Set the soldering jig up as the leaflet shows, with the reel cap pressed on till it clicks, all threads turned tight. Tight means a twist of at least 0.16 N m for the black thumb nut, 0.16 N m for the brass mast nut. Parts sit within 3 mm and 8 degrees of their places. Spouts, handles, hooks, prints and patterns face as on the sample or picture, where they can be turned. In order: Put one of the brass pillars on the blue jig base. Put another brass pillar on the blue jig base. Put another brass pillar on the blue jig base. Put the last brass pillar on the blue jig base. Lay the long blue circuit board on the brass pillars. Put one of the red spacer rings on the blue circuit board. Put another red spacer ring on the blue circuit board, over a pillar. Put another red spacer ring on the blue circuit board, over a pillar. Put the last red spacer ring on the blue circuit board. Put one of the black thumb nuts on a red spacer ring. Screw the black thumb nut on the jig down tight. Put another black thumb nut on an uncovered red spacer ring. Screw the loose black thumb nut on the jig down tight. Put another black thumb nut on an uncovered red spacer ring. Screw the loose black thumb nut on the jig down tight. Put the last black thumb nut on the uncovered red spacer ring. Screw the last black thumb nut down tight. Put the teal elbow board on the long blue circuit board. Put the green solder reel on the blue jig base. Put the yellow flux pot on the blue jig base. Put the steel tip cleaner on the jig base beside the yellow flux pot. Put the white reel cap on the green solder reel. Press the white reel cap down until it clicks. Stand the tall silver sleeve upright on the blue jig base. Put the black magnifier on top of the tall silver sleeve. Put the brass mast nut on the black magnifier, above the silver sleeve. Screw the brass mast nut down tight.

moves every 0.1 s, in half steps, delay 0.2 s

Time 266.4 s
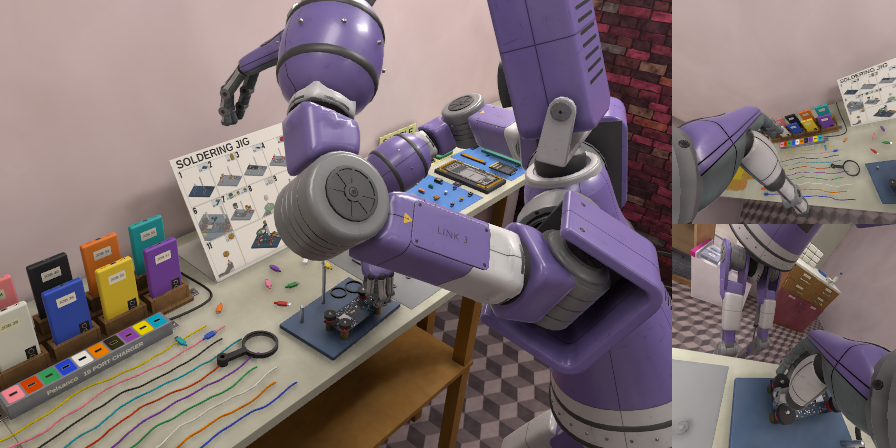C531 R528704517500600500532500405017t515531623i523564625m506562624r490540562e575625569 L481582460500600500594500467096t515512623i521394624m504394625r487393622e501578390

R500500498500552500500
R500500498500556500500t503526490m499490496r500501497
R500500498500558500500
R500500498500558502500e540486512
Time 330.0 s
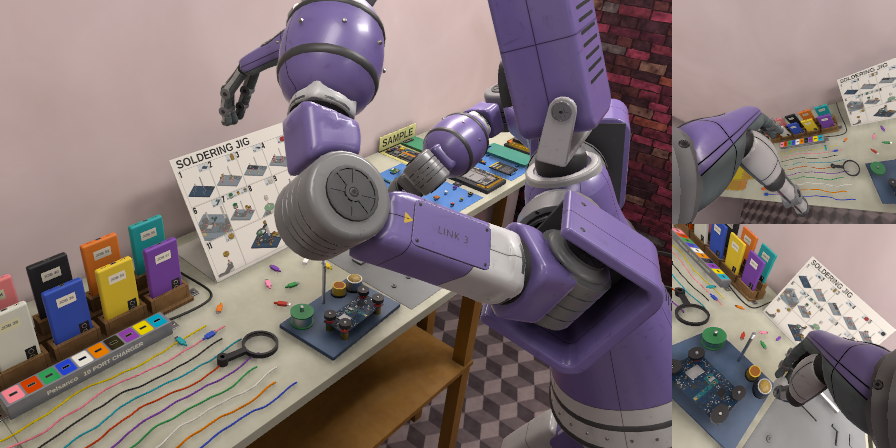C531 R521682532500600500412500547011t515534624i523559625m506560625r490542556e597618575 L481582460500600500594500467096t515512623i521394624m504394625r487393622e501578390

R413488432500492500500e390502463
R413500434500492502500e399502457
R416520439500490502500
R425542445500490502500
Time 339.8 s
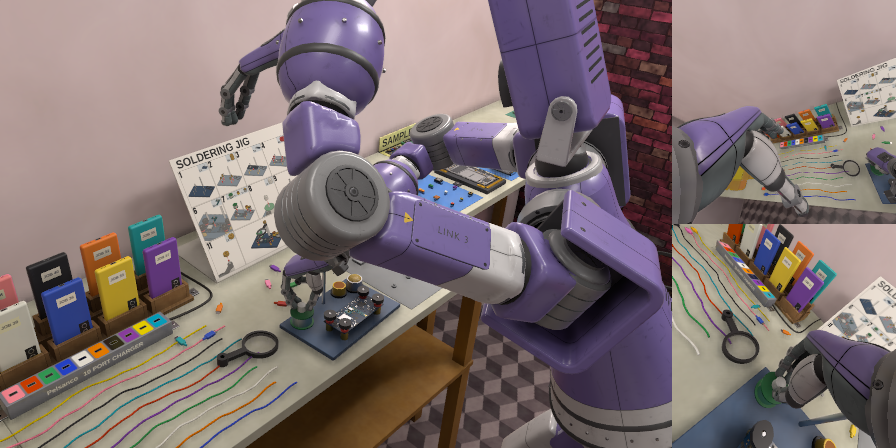C531 R488703508499600500406499534014t516531624i524561625m506559625r490540558e557632557 L481582460500600500594500467096t515512623i521394624m504394625r487393622e501578390

Rr500500505
Rt500496500i500504501r500500505
Rr500500505
hold
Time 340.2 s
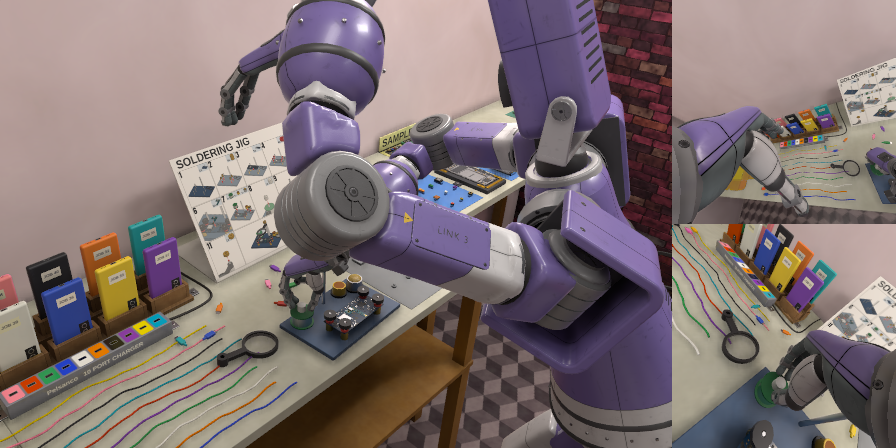C531 R488703508499600500406499534025t515526624i524566625m506566625r490540561e557632557 L481583460500600500594500467096t515512623i521394624m504394625r487393622e501578390

hold
R500492498
R500478498m500501500
R500466500
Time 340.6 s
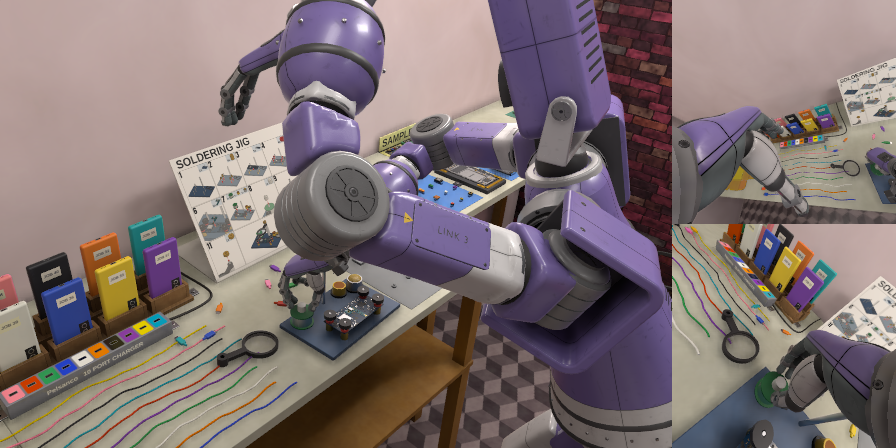C531 R488703508499600500406499534028t515525624i524568626m506568625r490540565e557632557 L481583460500600500594500467096t515512623i521394624m504394625r487393622e501578390

R500464500
R500472500
hold
hold
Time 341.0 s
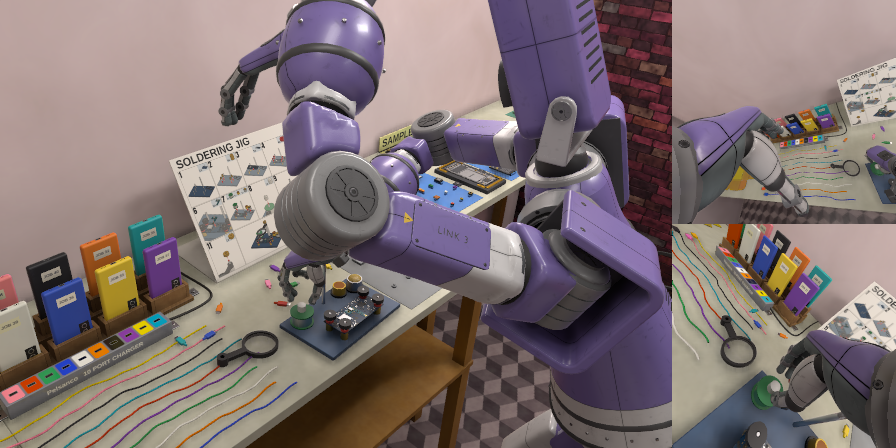C531 R488697508499600500406499534029t515525624i524568626m506569625r490540566e557630558 L481583460500600500594500467096t515512623i521394624m504394625r487393622e501578390

hold
Rt500499500i500502500m500499500
Rt500492502i499511502m499492496
Rt499478502i496525502m499481479
Rt499469500i493531499m500476460
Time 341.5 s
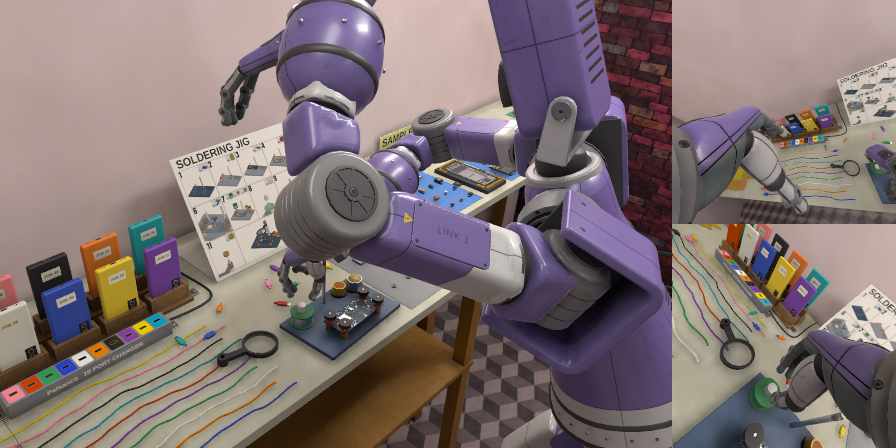C531 R488695508499600500406499534029t515524624i524569626m506568625r490540566e557629558 L481583460500600500594500467096t515512623i521394624m504394625r487393622e501578390

Rt500471497i493526496m501484458
Ri495514496m501494471
Rm501499490
Rm500500495
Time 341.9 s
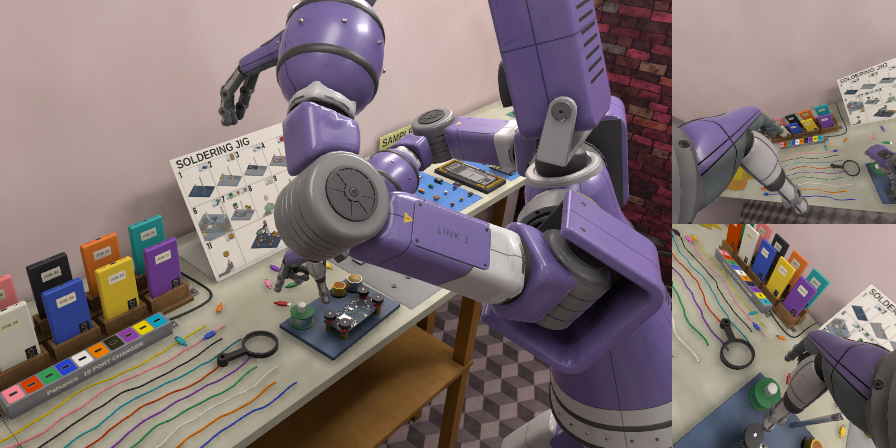C531 R488695508499600500406499534065t515492624i517602625m506543582r490540566e557629558 L481583460500600500594500467096t515512623i521394624m504394625r487393622e501578390

hold
R502488500500502500500t500510501i500495501
R503468503500504500500t500515501i500489501
R511446515500506500500t500515501i500489501e509466514
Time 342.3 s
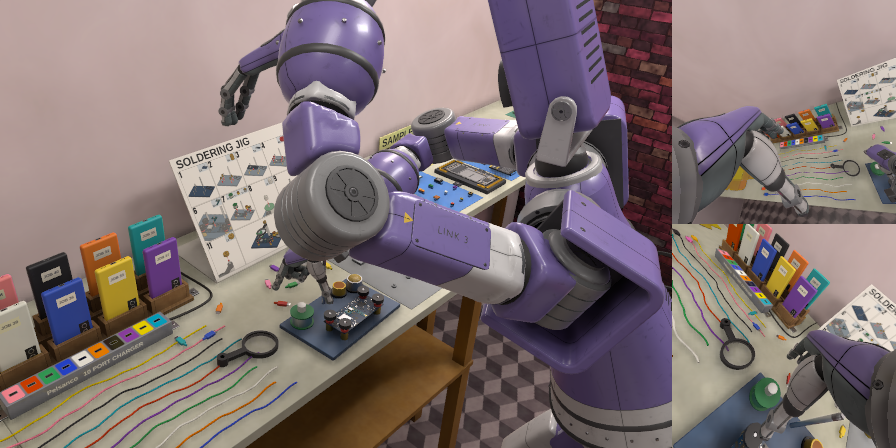C531 R488695508500600500406500534072t515488623i515605624m506543574r490540566e557629558 L481583460500600500594500467096t515512623i521394624m504394625r487393622e501578390

R527432533500508500500t500513500i500488500e528456529
R541436559500512500500t500513500i500487500e552458541
R553462579500514498500t500514500i500487500e573474546
R557486596500516498500t500513500i500487500e589484548
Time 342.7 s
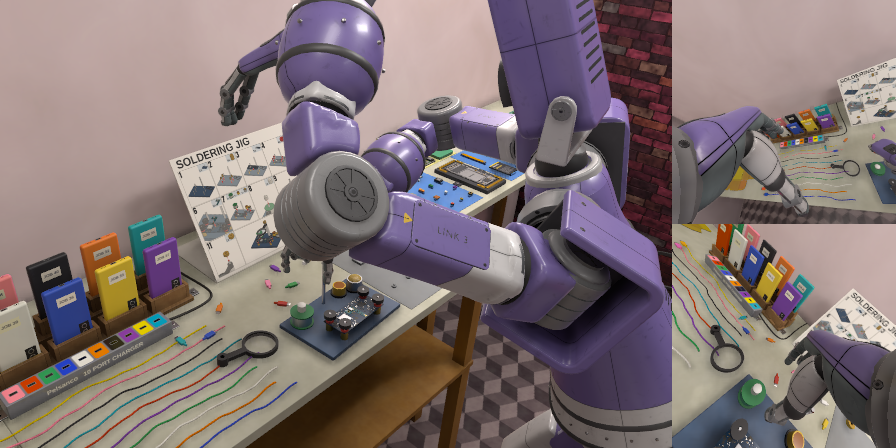C531 R492684512499600500408499539046t515506624i515591625m506543574r490540566e560623561 L481583460500600501594500467096t515512623i521394624m504394625r487393622e501578390

R558504602500518498500t500505500e593492541
R552514601500516500500t500502500i500496500m500500499e593494533
R548518602500516500500t500498500m500500501e590492526
R543526603500516500500t500502500i500496500m500500501e584494518
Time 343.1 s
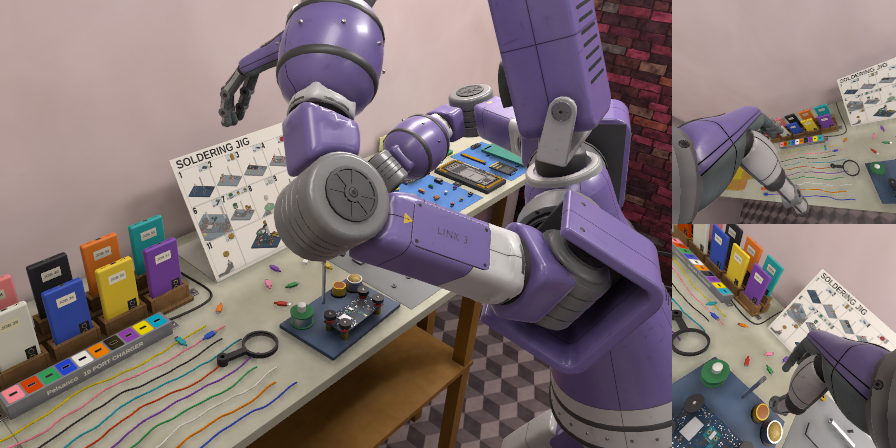C531 R503681532500600500413500549026t515519624i516576625m506543574r490540566e577619570 L481583460500600500594500467096t515512623i521394624m504394625r487393622e501578390

R540528606500516498500t500501500i500499500m500500501
R536530605500516500500t500506499i500494499m500500498r500500499
R533534603500516500500t499500500i499500500m500500499r500500501
R528534605500516500500t500504500i500496500r500501500
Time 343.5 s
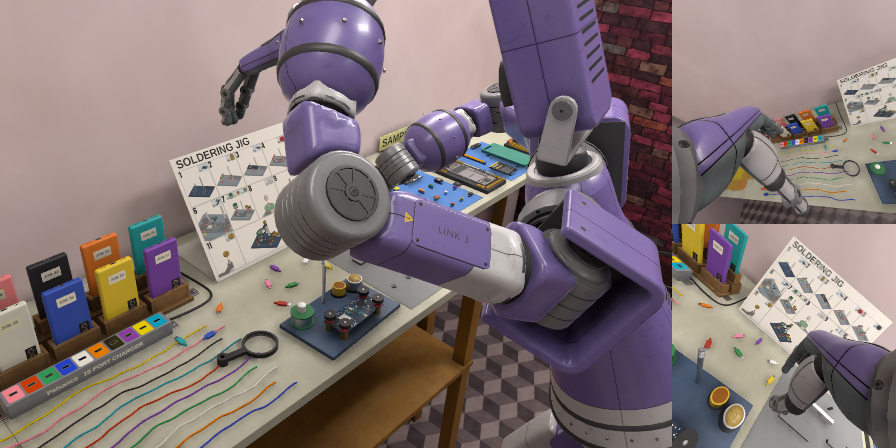C531 R512686553500600500419500559025t515519624i516574625m506543575r490540566e595618575 L481582460500600501594500467096t515512623i521394624m504394625r487393622e501578390

R526536607500516500500t500500501i500500501m500500501r500500501
R520538604502516500500t500503500i500497500
R515540600502514500500t500499500i499501500
R509538584500512500500
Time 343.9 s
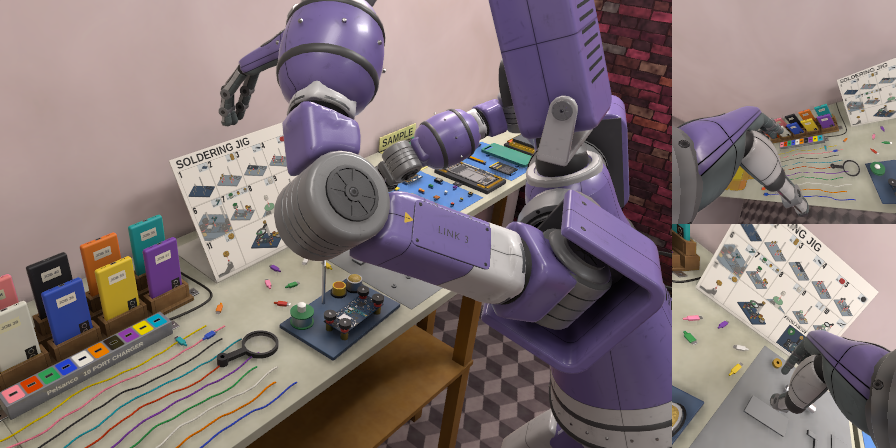C531 R518694575500600500426500567021t515522625i515572625m506543574r490540566e605618575 L481583460500600500594500467096t515512623i521394624m504394625r487393622e501578390

R504532561500510500500t500499500i500501500e485502501
R500522533
R499510514
hold
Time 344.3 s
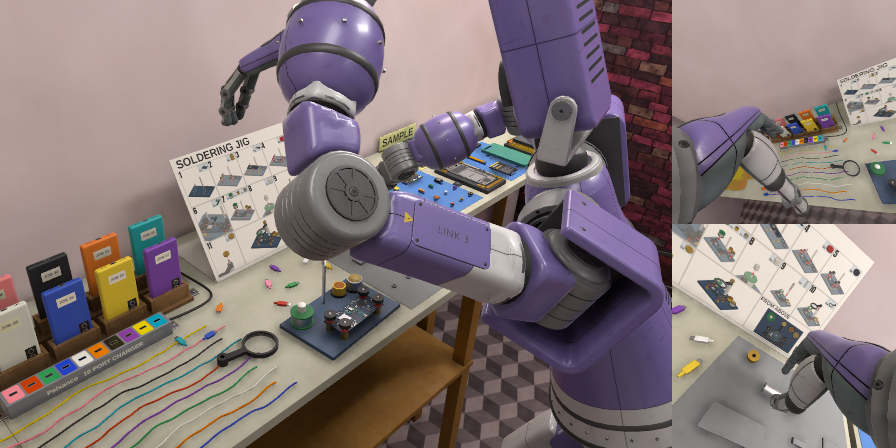C531 R520702591500600500432500573021t515521624i515572625m506543574r490540566e604619575 L481583460500600500594500467096t515512623i521394624m504394625r487393622e501578390

hold
hold
R499506498509500490500t500503500i500498500
R495510495519502480500t501508499i501493499m500500498r500500498
R493514494524502475500t500502500i500498500m500501500r500500499
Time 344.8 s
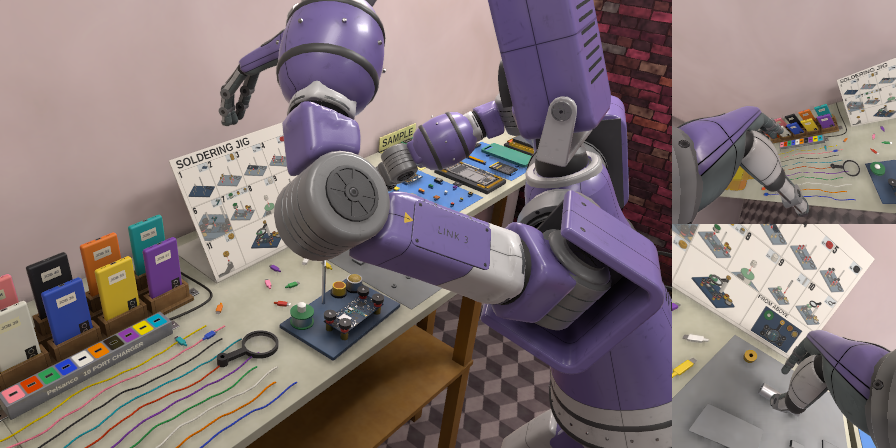C531 R520702591500600500432500573021t515522624i515572625m506543574r490540566e604619575 L481582460500600500594500467096t515512623i521394624m504394625r487393622e501578390

R493514494525500473500t500498500i499501500m500500501r500500501
R495514497525500473500r500500501
R495514497525500473500
R495516495525500473500
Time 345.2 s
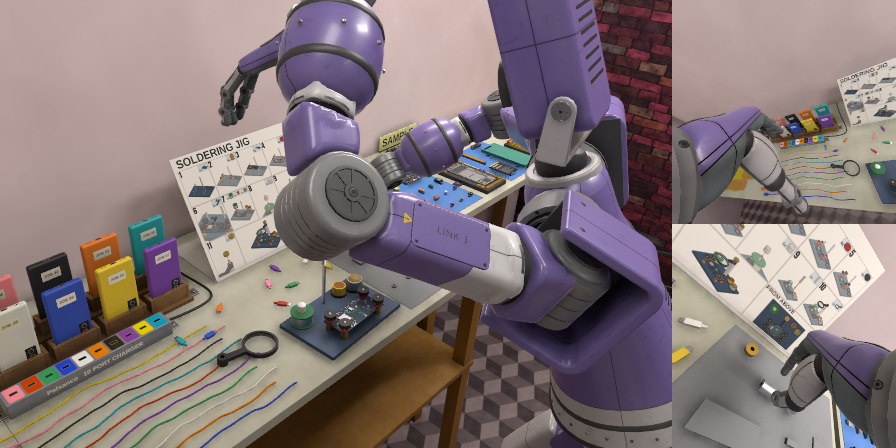C531 R519705591516598515432500574017t515525624i516569625m506544574r490540565e595622574 L481583460500600500594500467096t515512623i521394624m504394625r487393622e501578390

R495516495525500473500
R495516495525500473500
R497516495525500473500t500501500
R495516495523500475500t501506499i501496499m500500499r500500499
